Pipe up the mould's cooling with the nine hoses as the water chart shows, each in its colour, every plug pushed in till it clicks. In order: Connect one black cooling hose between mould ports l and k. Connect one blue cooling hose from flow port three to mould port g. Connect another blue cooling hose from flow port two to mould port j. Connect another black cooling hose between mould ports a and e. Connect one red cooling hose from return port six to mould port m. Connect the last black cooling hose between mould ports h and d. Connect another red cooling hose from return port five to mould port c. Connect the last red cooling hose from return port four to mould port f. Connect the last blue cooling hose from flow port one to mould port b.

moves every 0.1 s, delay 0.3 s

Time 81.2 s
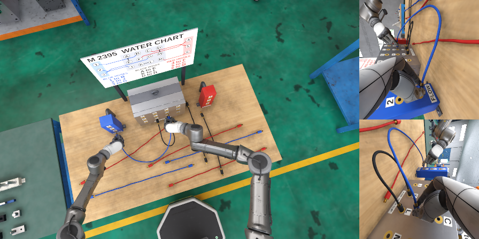C576 R486808325478566572404500471003t516536635i517562636m507550566r489547559e594749256 L406823301478566572404500471001t517461634i517436636m507451567r489453560e385754179

Lt502480493r500500501
Ri497475489 Lt502479493
Lt502479493
Lt502479492
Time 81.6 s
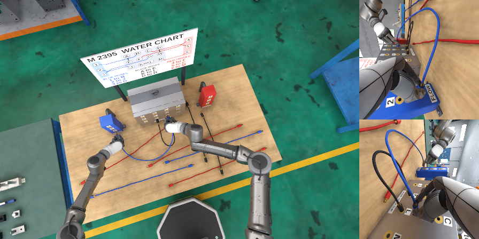C576 R486808326479566572404500471002t516537634i524562637m507549567r489547560e594749256 L406823301478566572404500471003t516462634i517436636m507451567r489453559e385754180

Rt506524492i501476490 Lt502479492
Rt506524491 Lt502479492
Rt507524491 Lt502479493
Rt507523491i498474488 Lt502479493
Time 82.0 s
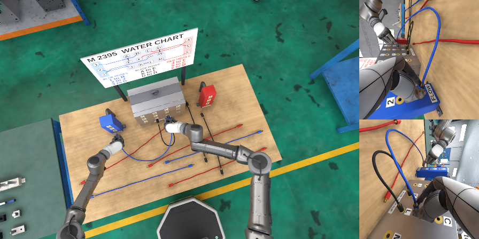C576 R486808325479566572404500471002t516537634i519562637m507549567r489547560e594749256 L406823301478566572404500471002t516462635i517436636m507452567r489453560e385754180

Rt507523491 Lt502479493
Rt508523491 Lt502479492
R500499499t508524491i501476490 Lt502479492
R499499501499499500500t508524491 L499499500t502479492
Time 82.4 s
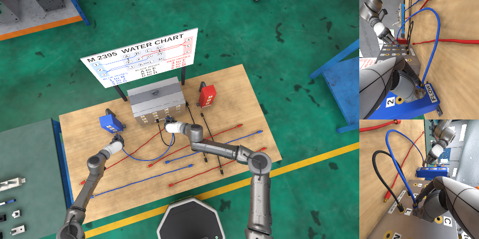C576 R486808325479566572404500471002t516538634i523562637m507549567r489547560e594749256 L406823301478566572404500471002t516462635i517436636m507452567r489453560e385754180

R498500503t509524491 L498500501t502479492
R498500503t509523491i496474488 L499500502t502479492
R499499502t510523491i495473487 L500499503t501479493
R500499502t510523491i497474488 L499498503t501479493
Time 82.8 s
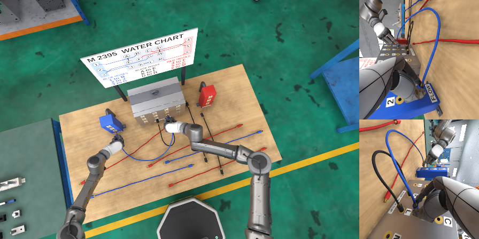C576 R486808326478566572404500471001t516538634i526562637m507549567r489547560e594748256 L406823301478566572404500471002t516462634i517436636m507452567r489453560e385754180

R500499502t511524491i502476490 L499498502t501479492
R500499502t511524491i503477491 L500499502t502479492
R500499502t511528488i505474489 L500499502t502479492
R501500503t512533485i507469485 L500499503t502475490i505527488
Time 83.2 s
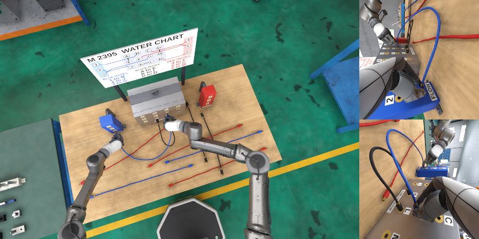C576 R485808328478566571405500470002t516537634i519562637m507549567r489547560e592746257 L405823303478566572404500471002t516462635i517436636m507452567r489453560e386754181

R501500503t512536482i507464481 L500499503t503471487i506531485
R501500504t512539480i509460478 L499499504t504467485i507535482
R501499505t512543477i510457475 L499500504t504463481i507539478
R501499505t512544475i511455473 L498499503t505460479i509542475
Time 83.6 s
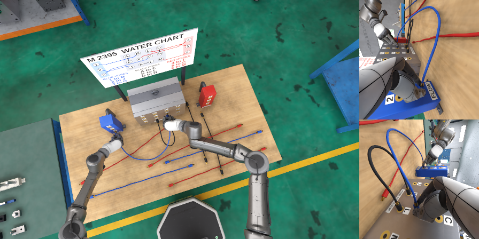C576 R485808328478566571405500470002t516538634i517563637m507549567r489547560e590746257 L405823303478566572404500471002t517462634i517436636m507452567r489453560e387754182

R501499505t512544475 L498499503t505458477i509543473
R501500499500500500500t512543475i511454472 L501499499t505459477
R501500499t512542476 Lt505459477
Rt512543476 L501500499t505459478
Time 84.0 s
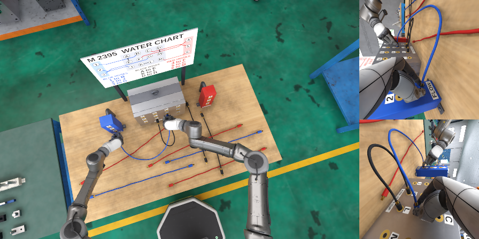C576 R485808329478567571405500470001t517539634i517564637m507549567r489547560e589745257 L405823305478566572404500471001t517461634i517436636m507451567r489453560e388754183

Rt512543476 Lt505460478i509545472
Rt512543476 Lt505460478
Rt512542476 Lt505460478
R501499500t512542476 L500499499t504463481i508542476r500500499
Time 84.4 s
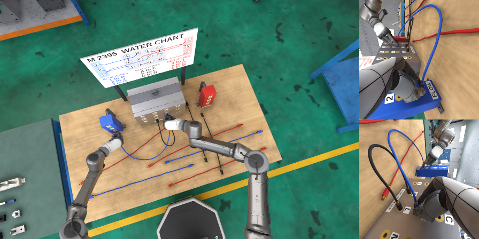C576 R485808329478567571405500470001t517539634i517564637m507549567r489547560e590744257 L405823305478566572404500471000t517460634i517435636m507451568r489453560e387754183

R502498502t512542476 Lt503470487i507535482m500499498r500499498
R503498504t512542476 Lt502478491i505528487
R503498505t512542476 Lt501482493i504524490
R502499505t512541476i512453471 Lt502476491i505528488m500500501r500500501
R502499506t512540477i512452471 Lt502471488i506532485
R501499507t512540477 Lt504467485i507535482m500501501r500501501
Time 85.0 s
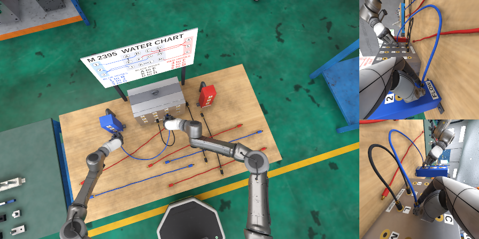C576 R485808329477567571405500469000t517540633i517565637m507549567r489547560e590744257 L405823305478566572404500471002t517461634i517436635m507451566r489452559e387754183

R501500499t511539478 Lt504462481i507538478
R502499499t506540478i511451471 Lt505460480i508539477m500500501
Rt506540477 Lt505461480
Rt506540477 Lt505461480
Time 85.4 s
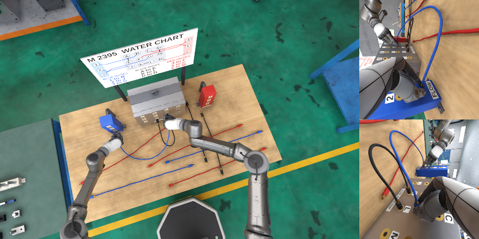C576 R485808330477567571405500469000t517541633i517566637m507549567r489547560e589743258 L405823305478566572404500471002t516462634i518437635m507451567r489453560e388754183

Rt506540477 Lt504461480
Rt506540477 Lt504461480
R502499500t506540477 Lt505458477i509543474
R504499501t506540477 Lt505458477
